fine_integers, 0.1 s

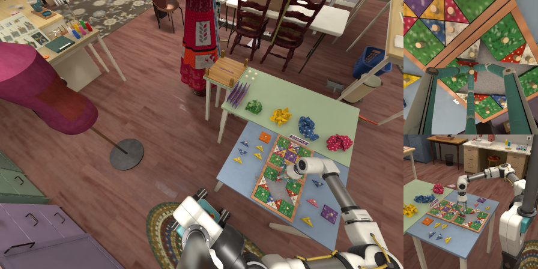R 570 -208 51, 0 0 -100, -86 -52 0, 8, tips 0 -9 199, 11 6 199, -9 5 199. Base. Camera 87 34 1038, 33 32 -89, 68 -73 -1
56959,-20812,5058,-27337,15409,-13,830,0,-874,19874,1066,642,19868,-901,533,19908,0,0,0

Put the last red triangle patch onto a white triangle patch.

56970,-20929,4260,-27352,15441,-20,0,0,-460,19747,476,331,19669,-326,217,19699,5,6,-2
